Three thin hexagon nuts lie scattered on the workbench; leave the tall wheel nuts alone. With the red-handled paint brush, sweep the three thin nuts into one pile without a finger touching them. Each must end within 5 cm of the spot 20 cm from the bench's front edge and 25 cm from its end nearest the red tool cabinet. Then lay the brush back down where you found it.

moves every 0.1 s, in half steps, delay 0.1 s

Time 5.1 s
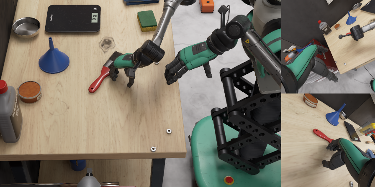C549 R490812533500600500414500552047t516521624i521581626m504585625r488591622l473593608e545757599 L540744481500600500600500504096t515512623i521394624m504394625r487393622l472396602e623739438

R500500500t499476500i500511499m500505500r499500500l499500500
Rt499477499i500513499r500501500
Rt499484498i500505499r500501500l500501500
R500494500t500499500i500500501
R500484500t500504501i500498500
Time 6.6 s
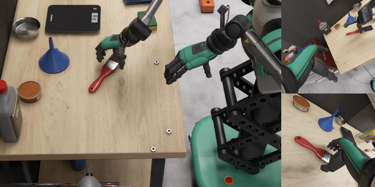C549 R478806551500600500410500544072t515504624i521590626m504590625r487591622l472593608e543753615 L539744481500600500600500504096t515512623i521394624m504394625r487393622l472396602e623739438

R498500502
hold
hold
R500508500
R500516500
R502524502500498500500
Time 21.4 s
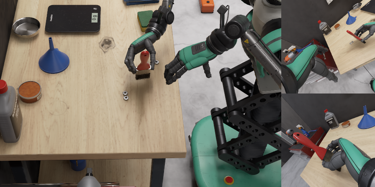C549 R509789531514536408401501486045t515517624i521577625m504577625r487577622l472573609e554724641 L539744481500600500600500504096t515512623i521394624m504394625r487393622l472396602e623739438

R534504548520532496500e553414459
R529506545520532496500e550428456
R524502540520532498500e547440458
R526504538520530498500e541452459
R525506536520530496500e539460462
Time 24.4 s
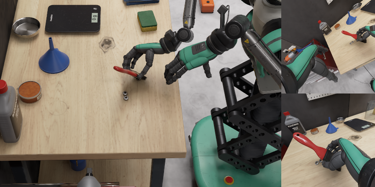C549 R499798530459567438415496553045t515517624i521577625m504577625r487577622l472573609e558713608 L539744480500600500600500504096t515512623i521394624m504394625r487393622l472396602e623739438

R484498458498460502500e494506503
R489496465498460500500
R496498468498462500500
R498498470498462500500
R501498471498462500500e486518521
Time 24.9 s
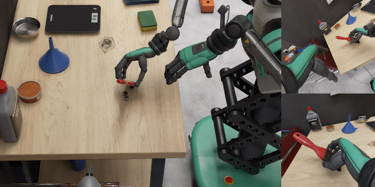C549 R496797519481565427403496522045t515517624i521577625m504577625r487577622l472573609e557715608 L539744481500600500600500504096t515512623i521394624m504394625r487393622l472396602e623739438

R503500475498462500500e486518523
R504496479498466500500e485520519
R504486491498478500500e495504515
R505476503500488502500
R506472511504488501500
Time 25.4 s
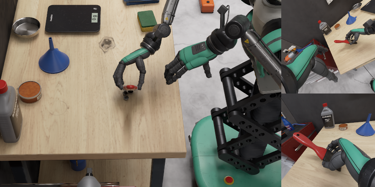C549 R497796514501564423400496495045t515517624i521577625m504577625r487577622l472573609e553719613 L539744481500600500600500504096t515512623i521394624m504394625r487393622l472396602e623739438

R508476511509480502500e513480514
R510484510513472502500e507490515
R514494508515466503500e496504523
R516498507515462503500e488518531
R516500507515462503500e484524532
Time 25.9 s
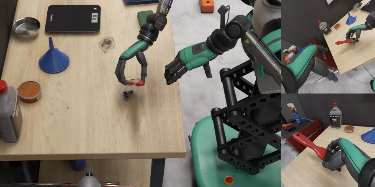C549 R501792516515571432404495473045t515517624i521577625m504577625r487577622l472573609e555716617 L539744480500600500600500504096t515512623i521394624m504394625r487393622l472396602e623739438

R514502511517468505500e487522525
R512502510520474506500t502532491m500489496r501496499
R512510510526486509500
R510512508531496512500
R506514509534504516500e547442426
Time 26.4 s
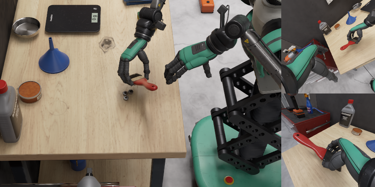C549 R504794519524583450412497452045t515517624i521577625m504577625r488576621l472573609e554718620 L539744481500600500600500504096t515512623i521394624m504394625r487393622l472396602e623739438

R504516509534508516500e550450421
R502514510529506513500e544464432
R500510508520504510500e533478451
Re517490474
hold
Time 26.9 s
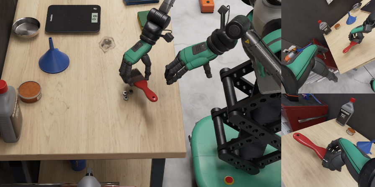C549 R504798522513595471411498455045t515517624i521577625m504577625r488576621l472573609e564707603 L540744480500600500600500504096t515512623i521394624m504394625r487393622l472396602e623739438

hold
R502500502502500500500
hold
R500498500
R498498500500502500500
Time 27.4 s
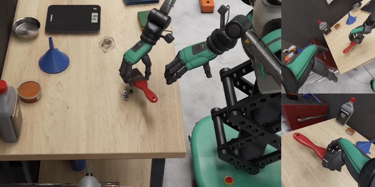C549 R504798523513595472411499455045t515517624i521577625m504577625r488576621l472573609e565706602 L540744480500600500600500504096t515512623i521394624m504394625r487393622l472396602e623739438

R496500503502506500500
R493502503504514501500e514494477
R485502507508524500500e521494463
R480504512510532500500e519498462
R477506517512536500500e514504467
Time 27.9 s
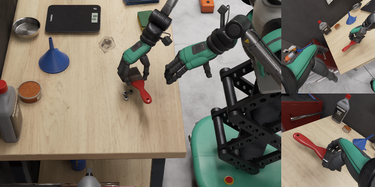C549 R502799524509596474406500467045t515517624i521577625m504577625r488576621l472573609e568705597 L540744481500600500600500504096t515512623i521394624m504394625r487393622l472396602e623739438

R473506518512538500500e507508472
R473506519512540500500e499514476
R474508521512540500500e494516481
R474508523512538500500e487520486
R474508523512538500500e480524492
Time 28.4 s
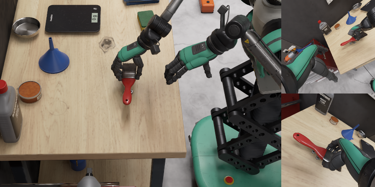C549 R495801529503599483400503500045t515517624i521577625m504577625r488576621l472573609e569708591 L539744481500600500600500504096t515512623i521394624m504394625r487393622l472396602e623739438

R474508525514538499500e475530497
R475508529514538497500e471534499
R474508532512538498500e470536502
R474508534512536500500e468540502
R479516529510532500500e471542499
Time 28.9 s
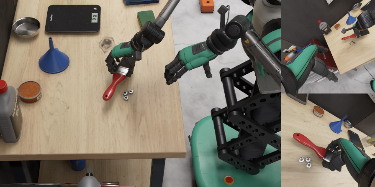C549 R488803537500600494406502533045t515517624i521577625m504577625r488576621l472573609e563716590 L539744480500600500600500504096t515512623i521394624m504394625r487393622l472396602e623739438

R484524523508526500500e474542501
R491530514506516501500e478536504
R495530507e481530506
R500526502e485522507
R502516502e489514504
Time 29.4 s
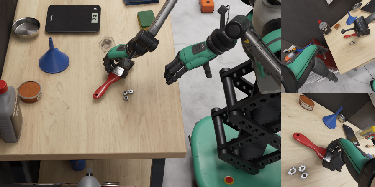C549 R485810541500600500412500548045t515517624i521577625m504577625r488576621l472573609e556725591 L539744480500600500600500504096t515512623i521394624m504394625r487393622l472396602e623739438

Re495504507
R500502500
hold
hold
R500500500t502525494i499487498m500492498r500498500
R500502502t500509499i500496500m500497500r500499500e495504507
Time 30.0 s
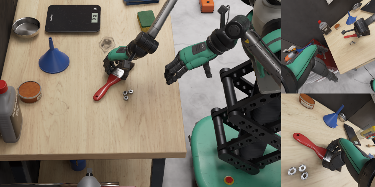C549 R485812541500600500412500548045t515517624i521577625m504577625r488576621l472573609e555727592 L539744480500600500600500504096t515512623i521394624m504394625r487393622l472396602e623739438

R500500502t500499500i500501500m500501500r500501500l500501500e491508508
R500496502i500501500m500501500r500501500l500502500e492506512
R500486502t500499500i500502500m500502500r500502500l500503500e494500513
R500474500t500498500i500502500m500502500r500503500l500503500e495496517
R502456502t500494500i500505500m500506500r500506500l500507500e494492524
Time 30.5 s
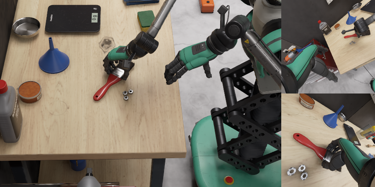C549 R485811541500600500412500548049t515514625i521579626m504578625r488578622l472575609e553728594 L539744480500600500600500504096t515512623i521394624m504394625r487393622l472396602e623739438

R507442507t500489500i500510500m500511500r500511500l500515500e491492536
R516428519t500486500i500514500m500515500r500515500l500517498e490484555
R523422534500500498500t500485500i500516500m500517500r500515500l500516496e495474568
R529416545t500484499i500517498m500517500r500514500l500513494e504462571
R533420546t500488498m500512500r500513500l500510495
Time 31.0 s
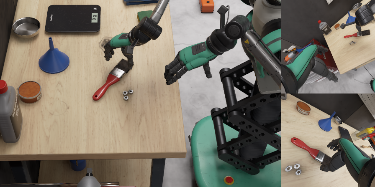C549 R487796545499600500412500548080t515500625i521595626m504594625r488594622l472593608e552724605 L539744480500600500600500504096t515512623i521394624m504394625r487393622l472396602e623739438

R529434535
R521456522l500505497
R509480513
hold
R500500500
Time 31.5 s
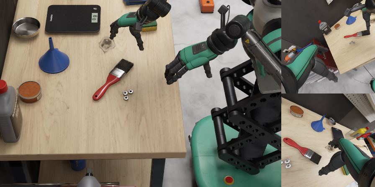C549 R493782553500600500412500548096t515488623i521606624m504606625r488607622l473602603e555716616 L540744481500600500600500504096t515512623i521394624m504394625r487393622l472396602e623739438

hold
hold
hold
hold
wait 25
R495512493t500510502i500491502m500496500r500496500l500496502
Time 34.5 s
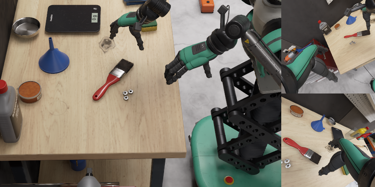C549 R493782553500600500412500548096t515488623i521606624m504606625r488607622l472603603e554716616 L539744481500600500600500504096t515512623i521394624m504394625r487393622l472396602e623739438

R486530482t500515502i500485502m500490500r500490500l500492504
R478552470t500509501i500486501m500488500r500489500l500490505
R472564459t500505500i500496500m500488500r500489500l500495502e477554454
R471570457t500503500i500498500m500495500r500496500l500498501e471572457
R474570460t500501500i500501500m501500500r500496500e472578463
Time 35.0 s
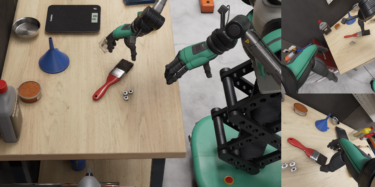C549 R488793546501600500412501548077t515500624i521592626m504593625r488594622l473592608e551723609 L540744481500600500600500504096t515512623i521394624m504394625r487393622l472396602e623739438

R481564473t500511501i500494500m500499500e479572476 Le502498500
R491558485t500501500i500500499m500498500r500499500e483558487
R499552494t500508500i500498500r500499500e486552501
R502544498t501519498i500491500m500493499e489544506
R502532500t500498499i500501500m500499500e491536504
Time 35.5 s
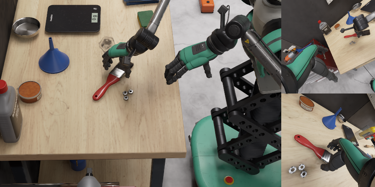C549 R485808541501600500412501548068t515507625i521590625m504591625r488591622l473592608e546740604 L540744481500600500600500504096t515512623i521394624m504394625r487393622l472396602e623739438

R504522497i500502500m500501500e494526503
R507512497i500506499e496516501
R509504496i500502500e496514501
R507500497e498510502
R506500497e498510502
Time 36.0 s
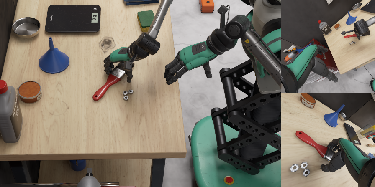C549 R487812540500600500412500548071t515504624i521590625m504590625r488591622l473592608e545746605 L540744480500600500600500504096t515512623i521394624m504394625r487393622l472396602e623739438

Re498508498
hold
hold
hold
hold
R498496502t500498500i500502500m500502500r500501500l499502499
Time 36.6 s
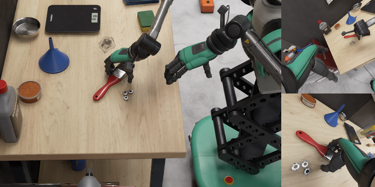C549 R487812540500600500412500548071t515504624i521590626m504590625r488591622l473592608e544748605 L539744481500600500600500504096t515512623i521394624m504394625r487393622l472396602e623739438

R496492503t500492500i500507500m500507500r500507500l499506497e499506504
R494478503t500487500i500511500m500513500r500511500l499510495e500504508
R495464505t500486499i500510500m500514500r500513500l500510496e502488508
R500448510i500508499r500510500
R508436519l499506497
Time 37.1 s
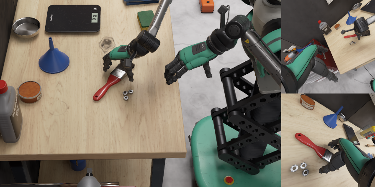C549 R486808540500600499412500548095t515492624i521602626m504602625r488601622l473598606e544748606 L539744480500600500600500504096t515512623i521394624m504394625r487393622l472396602e623739438

R520426531i500503499
R529420545
R535422552
R534426550
R528442539
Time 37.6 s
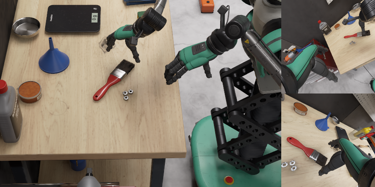C549 R491790549500600499412500548096t515488623i521606624m504606625r488607622l472604602e545737617 L539744481500600500600500504096t515512623i521394624m504394625r487393622l472396602e623739438

R519460527
R511480514
hold
hold
hold
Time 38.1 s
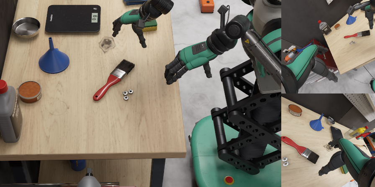C549 R495781555500600500412500548096t515488623i521606624m504606625r488607622l472604602e547732625 L540744480500600500600500504096t515512623i521394624m504394625r487393622l472396602e623739438

hold
R500500500
hold
hold
hold
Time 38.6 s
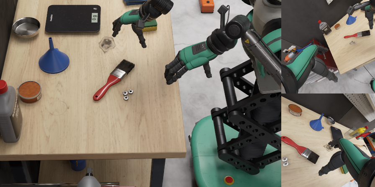C549 R495781555500600500412500548096t515488623i521606624m504606625r488607622l472604602e547733624 L540744481500600500600500504096t515512623i521394624m504394625r487393622l472396602e623739438

hold
hold
hold
hold
hold
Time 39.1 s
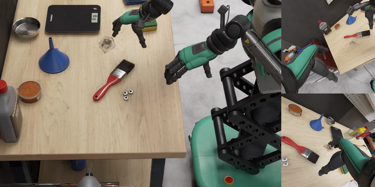C549 R495781555500600500412500548096t515488623i521606624m504606625r488607622l472604602e547733624 L539744481500600500600500504096t515512623i521394624m504394625r487393622l472396602e623739438

done
